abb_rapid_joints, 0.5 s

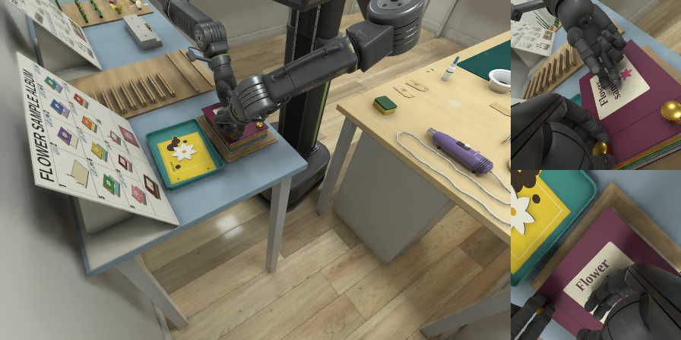R joints 61 16 -87 99 -124 49 8, 450 164 886, 23 95 -21, -5 -21 -98, 18, tips 13 24 104, 20 55 105, 5 54 105, -8 34 56, -18 33 50. L joints 82 53 -105 84 127 -54 -78, 505 226 859, 0 0 -100, 1 100 0, 8, tips 14 -28 104, 21 -49 105, 4 -48 105, -8 -33 50, -18 -33 44. Torso joints 723. Base. Camera 845 656 1368, -45 -46 -77, -72 69 1
T_ROB_R: MoveAbsJ [61.5,15.7,-87.5,98.6,-123.8,48.5,8.5], vmax, fine, tool0;
T_ROB_R: g_MoveTo 17.6;
T_ROB_R: Set_thumb [12.7,24.3,104.4];
T_ROB_R: Set_index [19.6,54.8,105.4];
T_ROB_R: Set_middle [5.3,54.2,105.1];
T_ROB_R: Set_ring [-8.4,34.0,55.8];
T_ROB_R: Set_little [-17.6,33.2,49.7];
T_ROB_L: MoveAbsJ [81.8,53.4,-105.0,84.1,126.5,-53.8,-78.4], vmax, fine, tool0;
T_ROB_L: g_MoveTo 7.7;
T_ROB_L: Set_thumb [14.4,-28.3,104.2];
T_ROB_L: Set_index [20.7,-49.2,104.9];
T_ROB_L: Set_middle [4.3,-47.9,105.1];
T_ROB_L: Set_ring [-7.8,-33.3,49.6];
T_ROB_L: Set_little [-17.6,-32.9,44.4];
Set_torso [722.9];
Set_base [0.0,0.0,0.0];

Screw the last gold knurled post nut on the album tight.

T_ROB_R: MoveAbsJ [60.7,15.8,-87.7,98.2,-124.4,47.4,8.1], vmax, fine, tool0;
T_ROB_R: g_MoveTo 22.2;
T_ROB_R: Set_thumb [12.8,24.6,104.4];
T_ROB_R: Set_middle [5.3,62.4,106.1];
T_ROB_R: Set_little [-17.9,33.2,49.5];
T_ROB_L: MoveAbsJ [81.2,42.9,-104.6,68.9,129.9,-75.7,-107.1], vmax, fine, tool0;
T_ROB_L: g_MoveTo 0.0;
T_ROB_L: Set_thumb [11.9,-49.4,95.2];
T_ROB_L: Set_index [17.7,-39.9,100.9];
T_ROB_L: Set_middle [4.1,-37.5,100.0];
T_ROB_L: Set_ring [-8.8,-34.3,48.0];
T_ROB_L: Set_little [-17.5,-33.7,43.5];
Set_torso [724.1];
